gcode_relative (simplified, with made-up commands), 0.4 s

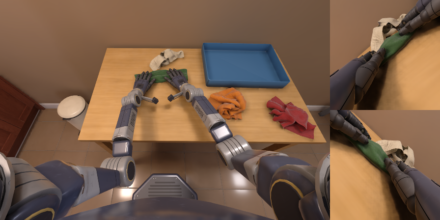R 666 -55 820, 36 14 -92, 86 34 39, 29, tips 57 104 74, 27 142 98, 5 153 102, -18 145 97, -40 123 85. L 640 107 822, 38 -6 -92, -91 15 -38, 29, tips 56 -104 74, 27 -143 97, 4 -154 102, -18 -145 97, -40 -122 85. Base. Head 0 60. Camera 98 0 1522, 50 0 -87, 0 -100 0

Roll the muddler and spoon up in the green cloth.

T1 G91 G1 X2.1 Y1.0 Z-0.2 A0.0 B0.0 C0.0 S28.1
T1 M100 (thumb) -1.3 -0.1 -0.4
T1 M100 (index) 0.0 0.4 0.4
T2 G91 G1 X2.6 Y0.4 Z0.2 A0.0 B0.0 C0.0 S28.4
T2 M100 (middle) 1.1 -0.1 -0.1
T2 M100 (ring) 0.0 0.3 1.2
